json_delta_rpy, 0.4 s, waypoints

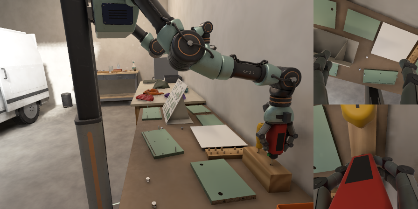R 506 -467 143, 2 0 -100, 96 -27 2, 36, tips 0 -31 144, 12 20 148, -12 25 145. L 589 126 374, 0 0 -100, 0 -100 0, 126, tips 0 75 145, 12 -74 147, -12 -74 147. Base. Camera -42 -891 458, 28 93 -25, 95 -30 -4

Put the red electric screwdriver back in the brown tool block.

{"right": {"position": {"x": -0.4, "y": 0.6, "z": -3.0}, "rotation": {"roll": -0.1, "pitch": -0.1, "yaw": 0.0}, "grip": 0.34, "thumb": {"thumb_x": 0.0, "thumb_y": -4.3, "thumb_z": 0.2}, "index": {"index_x": 0.0, "index_y": 3.9, "index_z": 0.2}, "middle": {"middle_x": 0.0, "middle_y": 3.7, "middle_z": 0.3}}, "left": {"position": {"x": -0.5, "y": 0.1, "z": 0.1}}, "base": {"forward": 0.0, "left": 0.1, "turn_left": 0.0}}
